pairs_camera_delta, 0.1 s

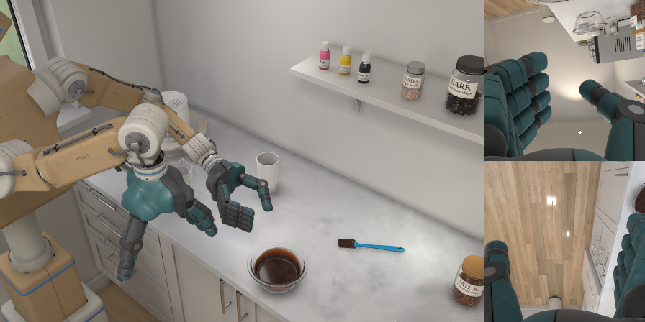R -157 161 1024, 3 80 60, 67 -46 58, 156, tips 0 -96 181, 43 93 184, 14 93 184, -14 93 184, -43 93 184. L 37 139 1417, 63 66 -40, 77 -51 39, 42, tips 0 36 180, 43 -32 183, 14 -32 183, -14 -32 183, -43 -32 183. Camera 1207, -3 -80 -60

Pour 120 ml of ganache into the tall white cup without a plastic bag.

R: position x=+0 y=+0 z=+0 | L: position x=+0 y=+30 z=+21 rotation rx=+13.8 ry=+1.1 rz=-0.5 grip=+1 thumb thumb_x=+0 thumb_y=+0 thumb_z=+0 index index_x=+0 index_y=+0 index_z=-1 middle middle_x=+0 middle_y=+0 middle_z=-1 ring ring_x=+0 ring_y=+0 ring_z=-1 little little_x=+0 little_y=+0 little_z=-1
